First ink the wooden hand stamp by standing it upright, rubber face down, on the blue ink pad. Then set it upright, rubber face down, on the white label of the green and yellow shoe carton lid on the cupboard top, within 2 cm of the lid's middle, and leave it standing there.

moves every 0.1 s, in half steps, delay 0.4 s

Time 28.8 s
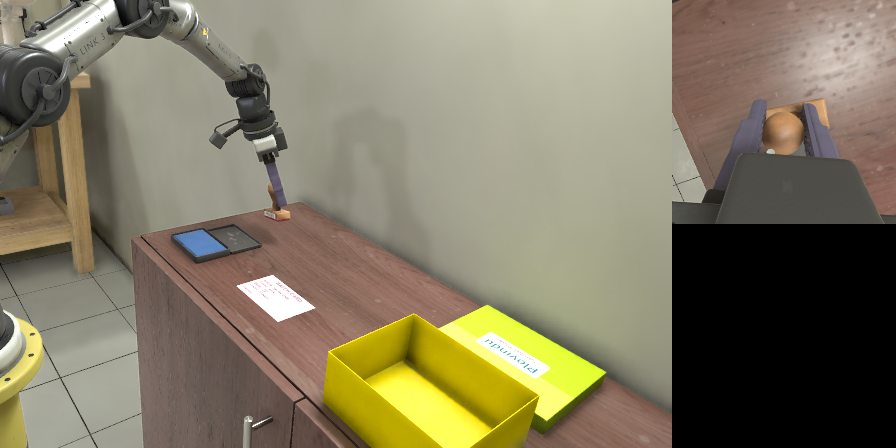C524 R481600503529594515527507404029e436510435

R420508461509494508500
R435514468509494508500
R459520479508494506500
R481522492505496503500
R494514498
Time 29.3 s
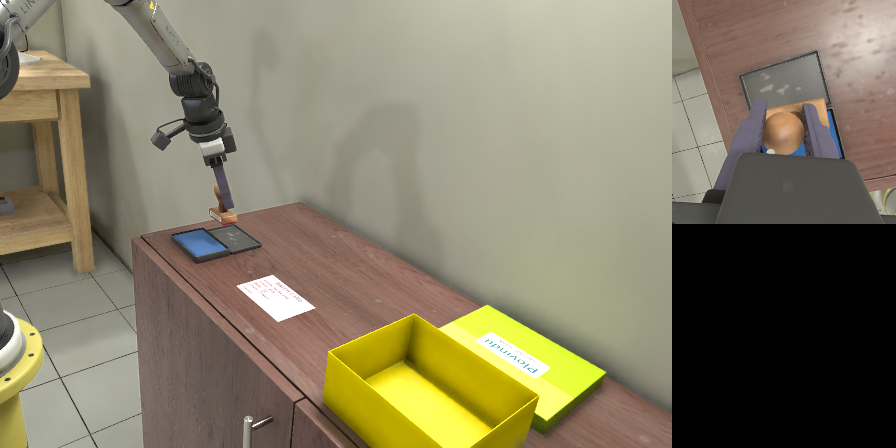C524 R456599491520594527533520408029e425495421

hold
R500500500
hold
R500502500
R500512500
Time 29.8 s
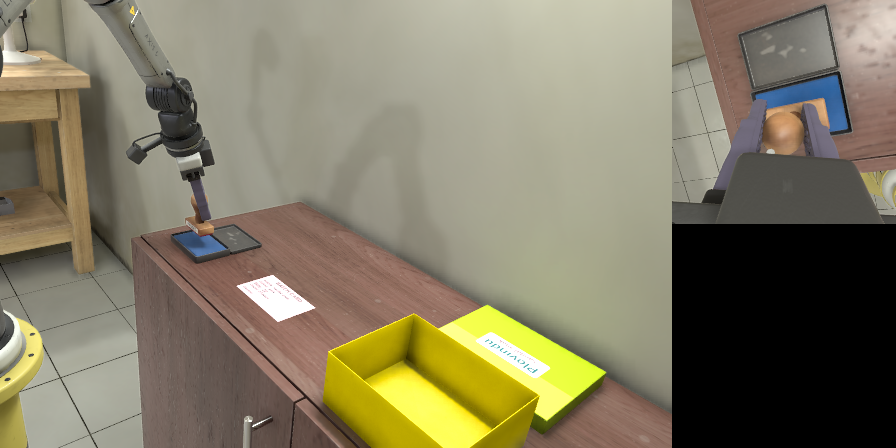C524 R449603487515593532535526410029e421493417

R499522502
R501524503
R501524503
R500522500
R500516500
R500508500
hold
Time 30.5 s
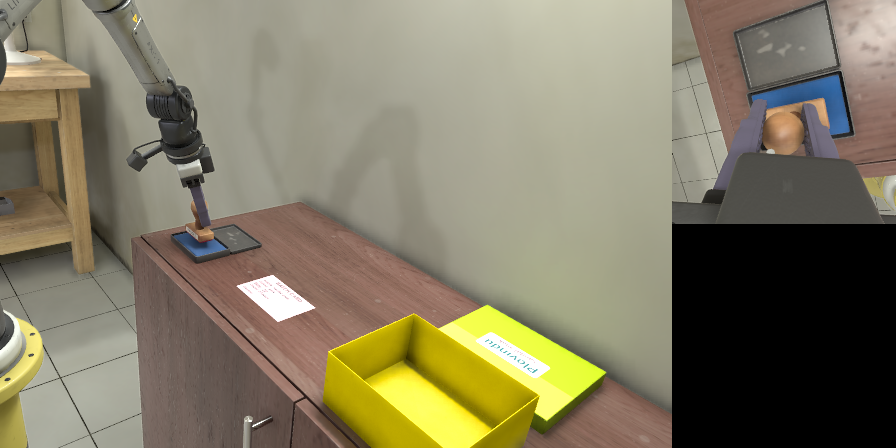C524 R448607487515593532535525410029e422495419

hold
R499504497
R499502497500500500521
hold
R500502500
hold
R500498500498500499530
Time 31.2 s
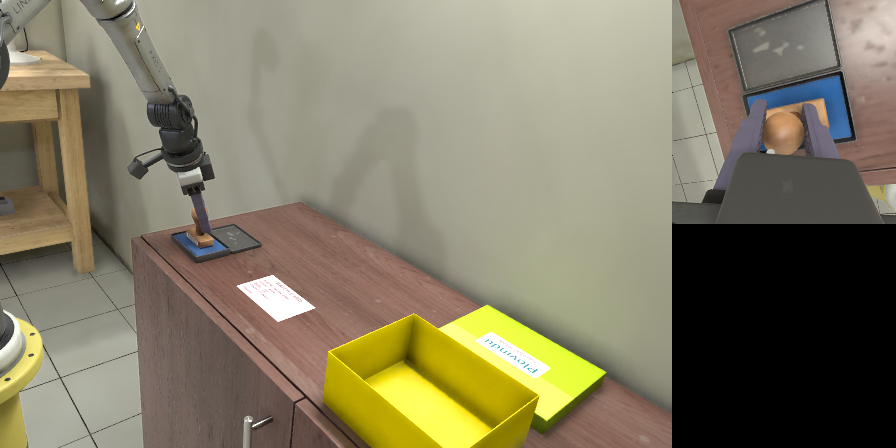C524 R449610488515593533535526410029e423497421

R499498497492502494500
R501498496485502490500
R501498496481502485500
R502496494480502484500
R502494494481504482500
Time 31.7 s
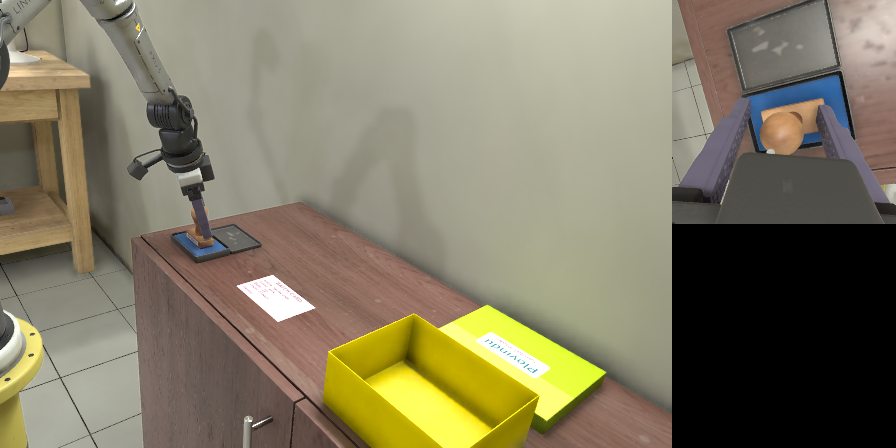C524 R448610487516593532535525410064e423497421

R501496496484502484500
R501498498491500492500
hold
hold
hold
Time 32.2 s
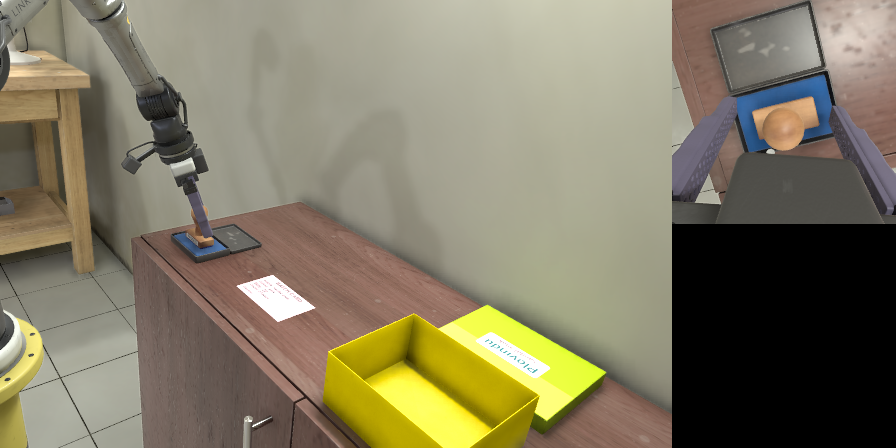C524 R449609486529594516535505406080e418499425

R500500500500500500460
R500500500500500500460
R500500500500500500460
R500500500500500500460
R500500500500500500460
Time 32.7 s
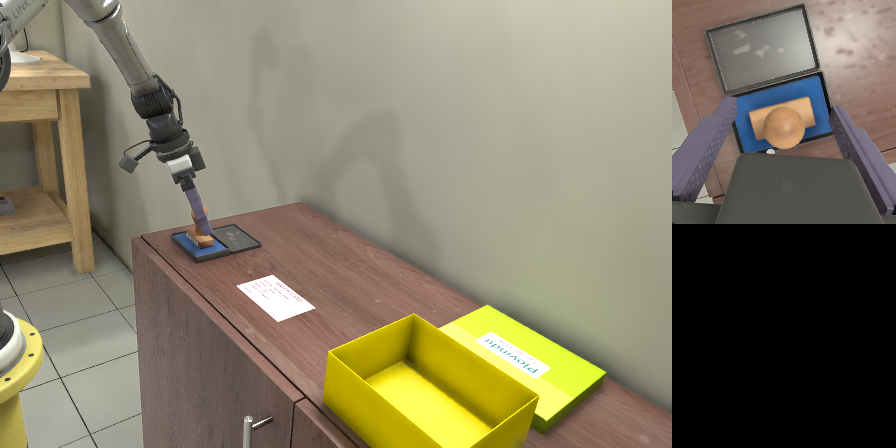C524 R449609486532594512535500406079e417500426

R500500500500500500469
hold
hold
R500492500
R498478499
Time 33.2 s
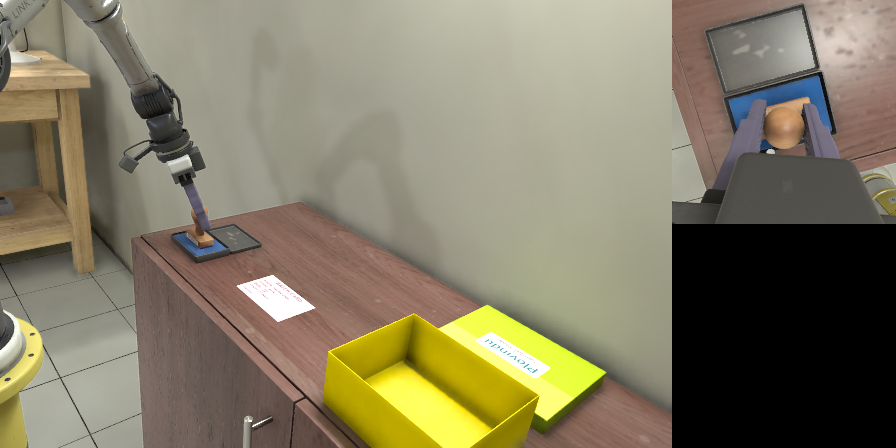C524 R449609486533594512535500406030e417500426

R509458494
R526440486
R550442473
R574460458
R591478451
R597492450
R597498450
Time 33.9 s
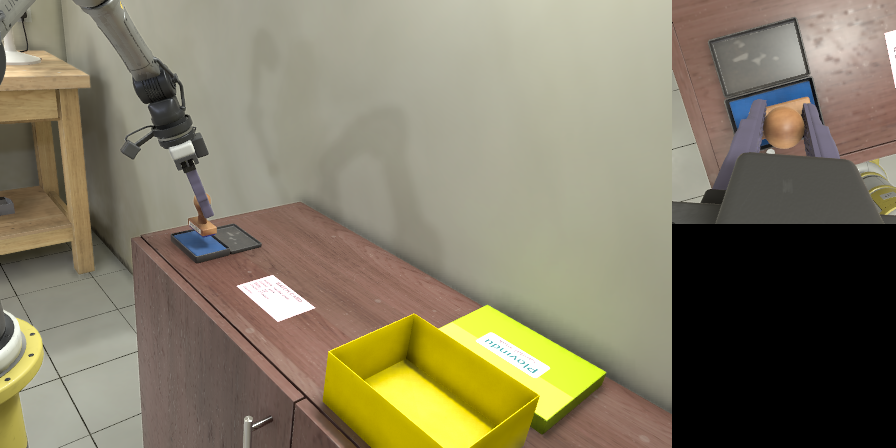C524 R451600484533594512535500406030e417495421

R596500447
R596500447
R598500448
R597498450
R595500448
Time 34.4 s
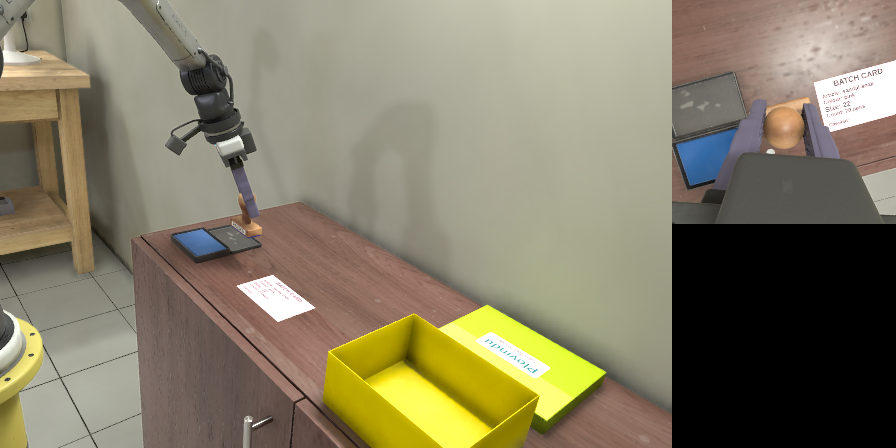C524 R476594471532594512535500406030e427491412

R596500447
R598500448
R597500450
R595500448
R596500447
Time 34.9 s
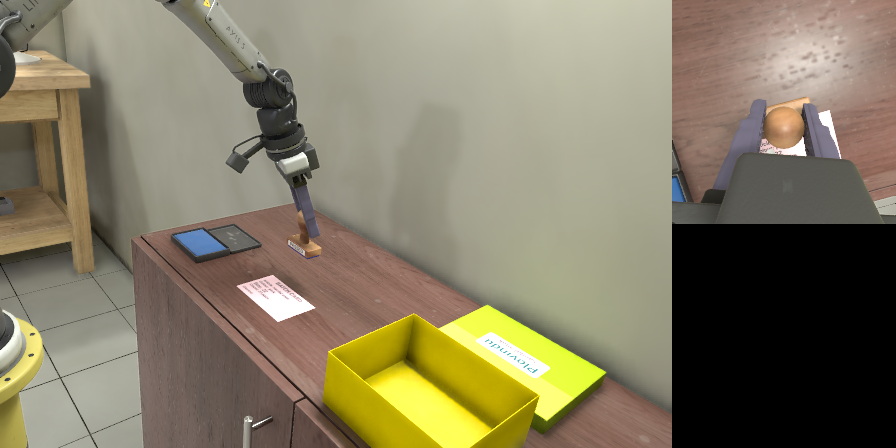C524 R502594457532594512535500406030e440493406

R598498448
R598500448
R595500448
R595500448
R598500448
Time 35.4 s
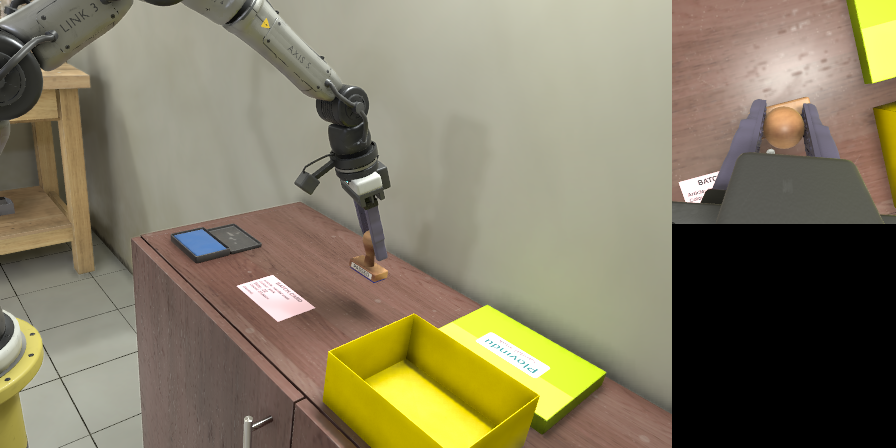C524 R530594442532594512535500406030e456499401

R596500447
R595500448
R591504451
R585514456500502500500
R563520468
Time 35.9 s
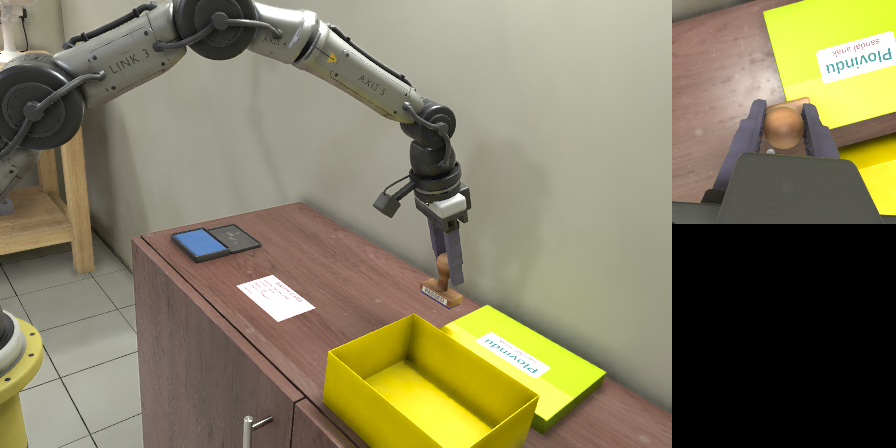C524 R557594427532594512535500406030e472510396

R534526482498500499500
R516520494
R506510499
hold
hold
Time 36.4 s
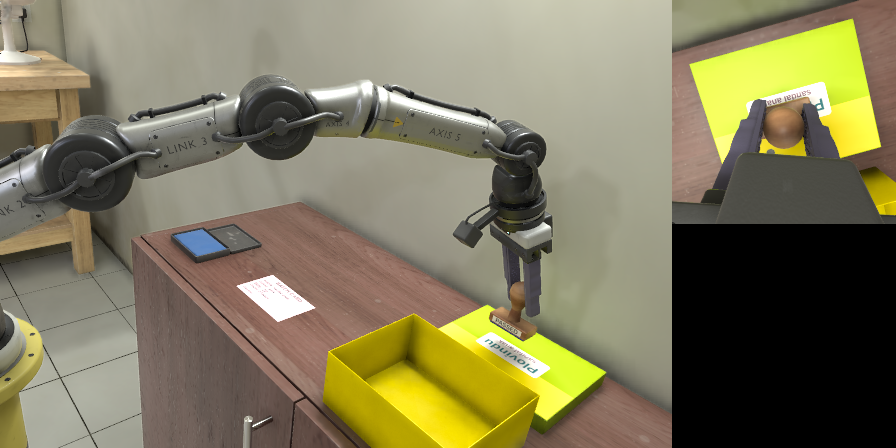C524 R580597415531594512534501406030e489533391

hold
R497510501
R496520499
R494524501
R497522501
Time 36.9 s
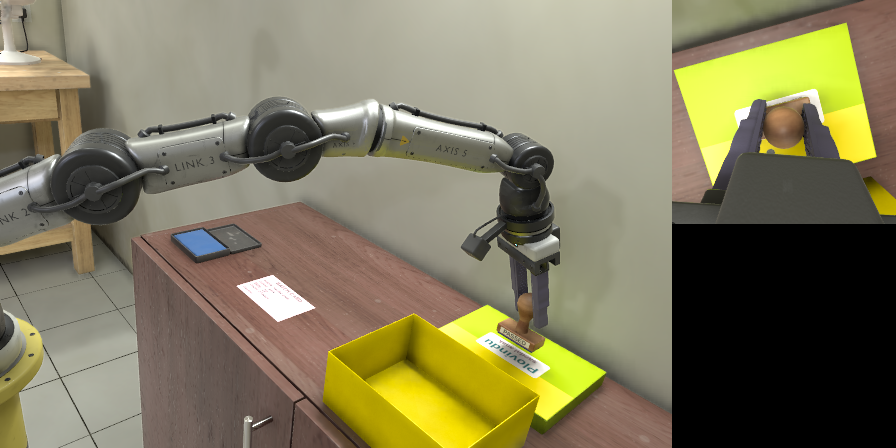C524 R582600414532594511534500406030e491537390

R499520502
R500516500
R500508500
hold
hold
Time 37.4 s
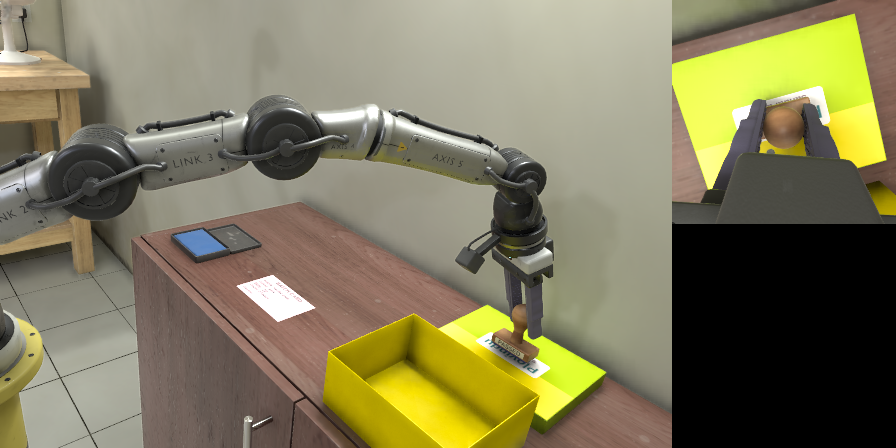C524 R581605414532594511534500406030e490536390

R500504500500500500530
hold
hold
R500498500
hold
hold
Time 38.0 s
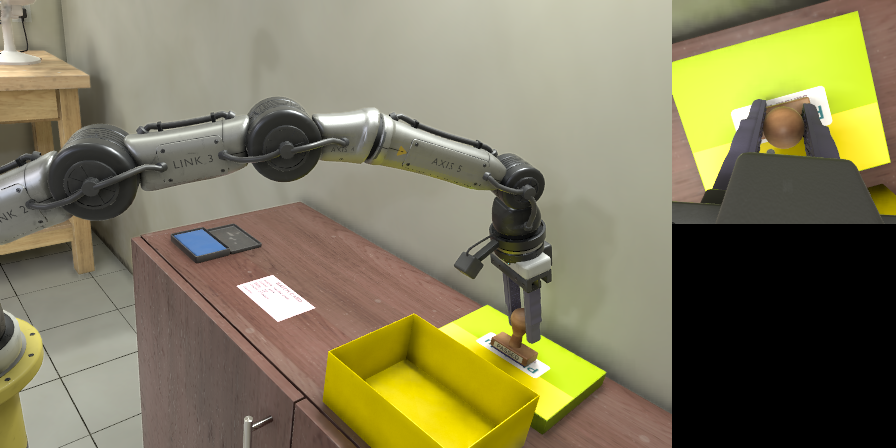C524 R581606414532594512534500406030e490537390

R498494499500500500520
R494482498
R489464495
R481446492
R475428490
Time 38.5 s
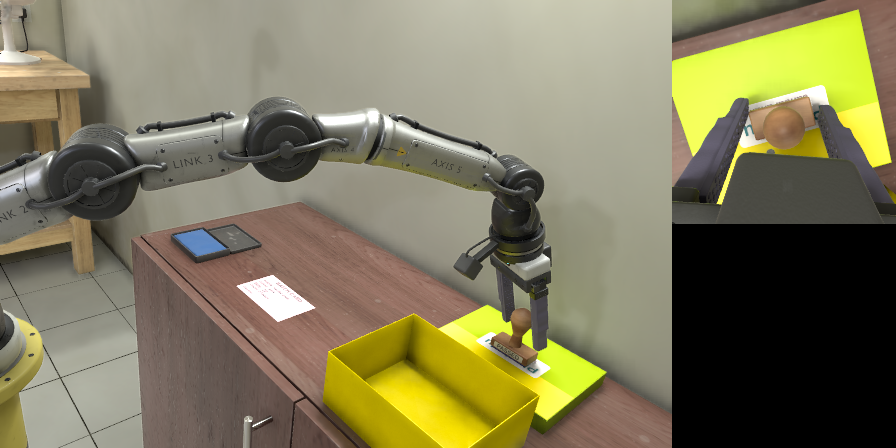C524 R581607414532594512534500406060e490537390

R471416490
R471416490
R473424489
R480440491
R486458495
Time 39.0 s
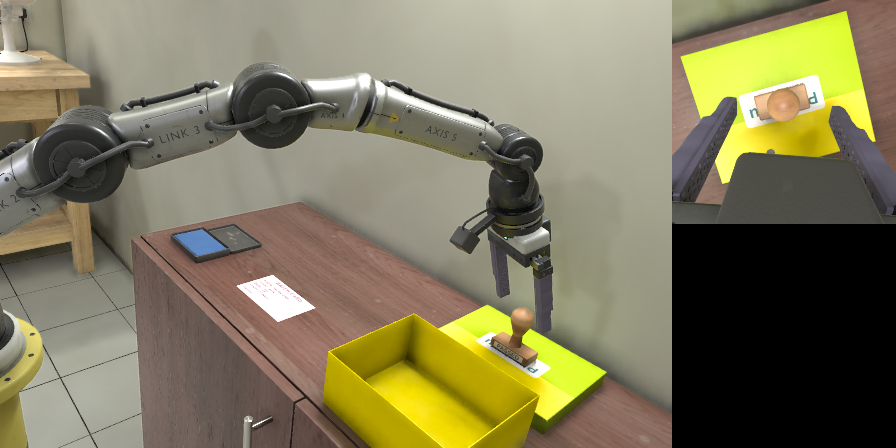C524 R577595413532594512534500406080e486526389

R492476497
hold
hold
R500502500
hold
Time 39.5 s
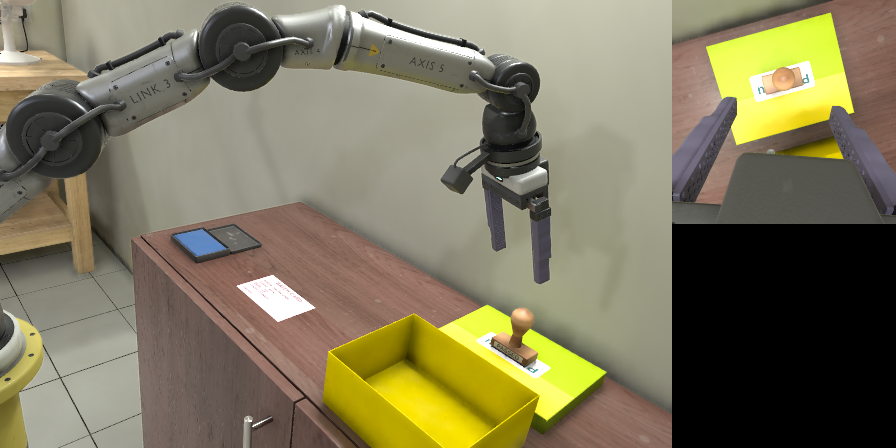C524 R570576410532594512534500406080e479513387

hold
hold
hold
hold
hold
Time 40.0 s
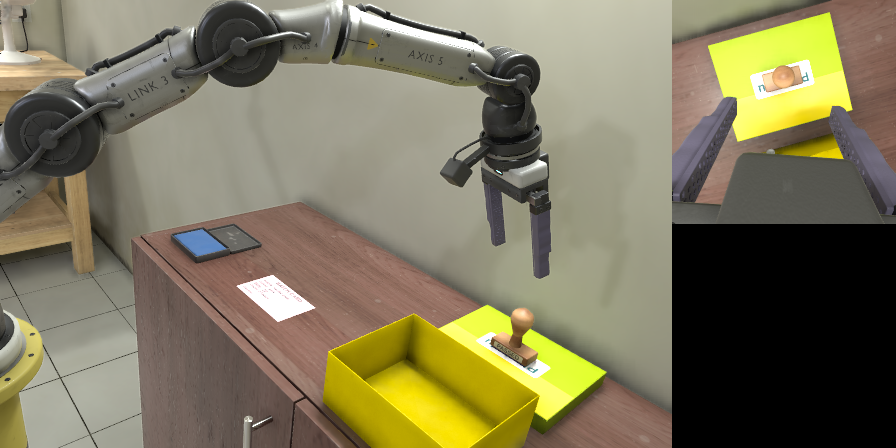C524 R570575410532594512534500406080e478513387

hold
hold
hold
hold
hold
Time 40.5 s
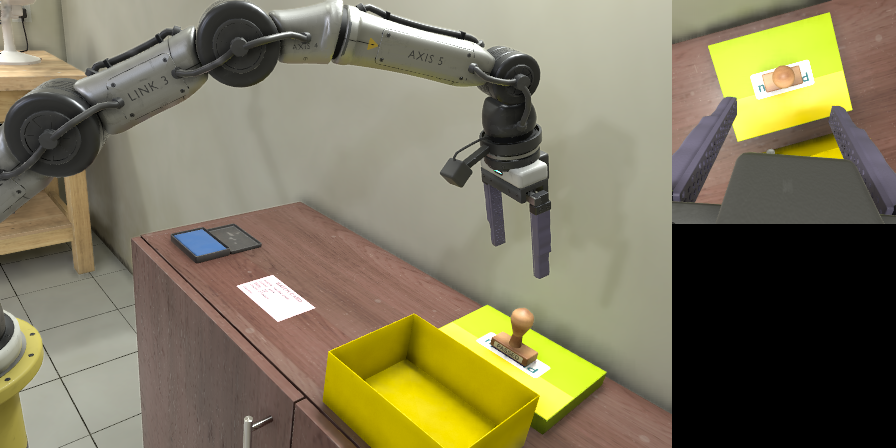C524 R570575410532594512534500406080e478513387

done
